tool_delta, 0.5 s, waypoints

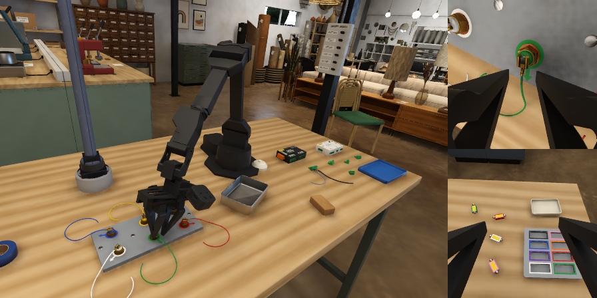R -630 273 177, 49 56 -67, -77 -8 -63, 66. L -111 435 441, -17 93 -32, 59 36 72, 25. Camera 470, 4 43 90, 100 -8 0

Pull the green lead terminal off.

R500500500500500500500 L500501502500500500487
